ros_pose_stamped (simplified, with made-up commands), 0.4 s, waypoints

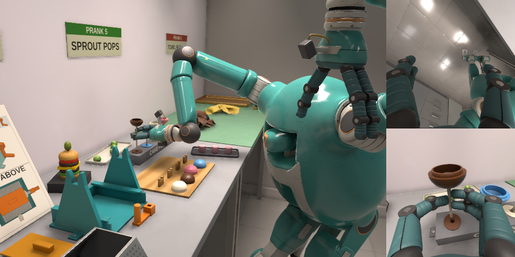R 558 -319 958, 66 -73 -16, -74 -67 1, 1, tips 0 -11 129, 12 8 130, -12 8 130. L 345 398 1166, 0 0 -100, 0 -100 0, 126, tips 0 75 145, 12 -74 147, -12 -74 147. Base. Camera 758 812 1283, -35 -90 -26, -94 35 3
right_pose: {position: {x: 0.5577, y: -0.3188, z: 0.9584}, orientation: {x: 0.697, y: -0.305, z: 0.592, w: 0.265}}
right_gripper: {position: 0.0014}
right_thumb: {thumb_x: 0.0000, thumb_y: -0.0109, thumb_z: 0.1292}
right_index: {index_x: 0.0115, index_y: 0.0076, index_z: 0.1303}
right_middle: {middle_x: -0.0115, middle_y: 0.0075, middle_z: 0.1304}
left_pose: {position: {x: 0.3449, y: 0.3980, z: 1.1659}, orientation: {x: 1.000, y: 0.000, z: 0.000, w: 0.000}}
left_gripper: {position: 0.1261}
left_thumb: {thumb_x: 0.0000, thumb_y: 0.0751, thumb_z: 0.1454}
left_index: {index_x: 0.0115, index_y: -0.0741, index_z: 0.1465}
left_middle: {middle_x: -0.0115, middle_y: -0.0741, middle_z: 0.1465}
base: {forward: 0.0000, left: 0.0000, turn_left: 0.000}

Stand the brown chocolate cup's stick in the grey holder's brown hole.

right_pose: {position: {x: 0.5565, y: -0.3205, z: 0.9475}, orientation: {x: 0.701, y: -0.309, z: 0.587, w: 0.263}}
right_gripper: {position: 0.0009}
right_thumb: {thumb_x: 0.0000, thumb_y: -0.0066, thumb_z: 0.1270}
right_index: {index_x: 0.0115, index_y: 0.0045, index_z: 0.1292}
right_middle: {middle_x: -0.0115, middle_y: 0.0041, middle_z: 0.1293}
left_pose: {position: {x: 0.3450, y: 0.3980, z: 1.1658}, orientation: {x: 1.000, y: 0.000, z: 0.000, w: 0.000}}
base: {forward: -0.0001, left: 0.0000, turn_left: 0.000}
